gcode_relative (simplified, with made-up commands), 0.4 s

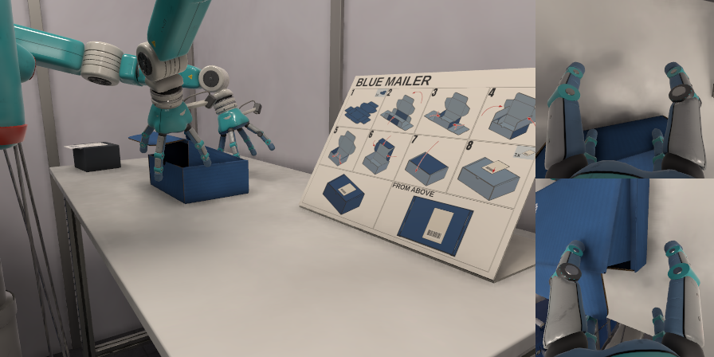R 394 -105 110, 21 41 -89, -71 -56 -43, 126, tips 0 -73 123, 73 0 123, 0 73 123, -73 0 123. L 629 0 69, 26 -26 -93, 64 -68 37, 126, tips 0 73 123, 73 0 123, 0 -73 123, -73 0 123. Base. Camera 74 -947 244, 54 82 -21, 83 -55 -2

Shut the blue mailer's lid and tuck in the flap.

T1 G91 G1 X12.3 Y-0.1 Z-3.4 A-0.1 B-10.2 C0.1 S125.6
